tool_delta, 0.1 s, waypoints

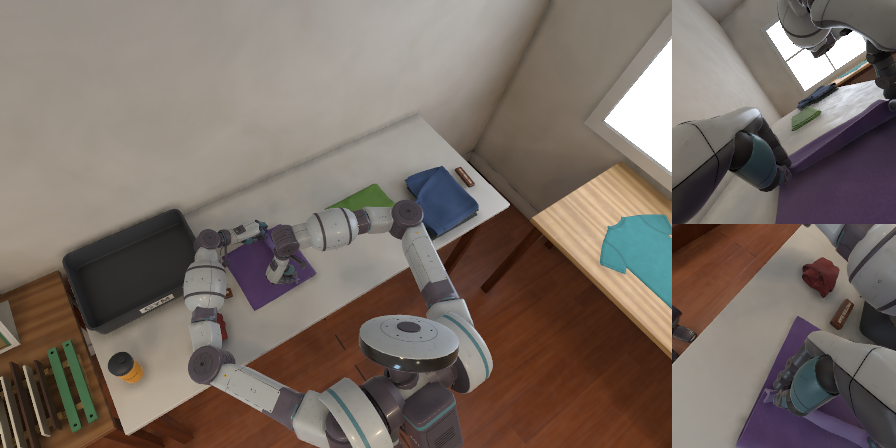R -54 1498 716, 41 88 25, -75 48 -46, 1, tips 22 43 154, 32 63 155, 6 64 154. L -173 1499 894, 44 84 32, -68 55 -49, 0, tips 17 -45 153, 26 -63 155, 6 -62 155. Base. Camera 1546, 7 84 54, 100 -8 0

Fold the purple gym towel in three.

R501508507502500500499t502531489i496480492m500492496 L499509507502501500501t507471490i503520492m500510495 B500500500
